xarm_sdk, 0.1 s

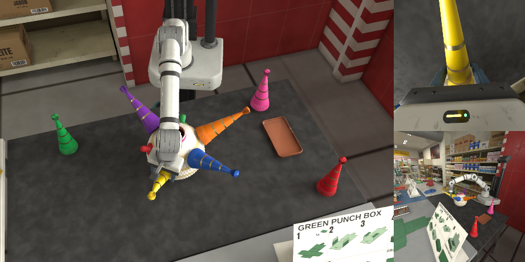R 742 23 167, -6 -14 -99, -24 -96 15, 61. Base. Camera 1399 169 1290, -61 -3 -79, -7 100 1
arm.set_servo_cartesian([742.2, 23.1, 166.6, 171.3, 1.2, -14.0])
arm.set_gripper_position(471)
base.move(0.0, 0.0, 0.0)

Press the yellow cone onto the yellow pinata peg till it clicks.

arm.set_servo_cartesian([742.3, 23.1, 166.6, 171.3, 1.3, -13.9])
arm.set_gripper_position(573)
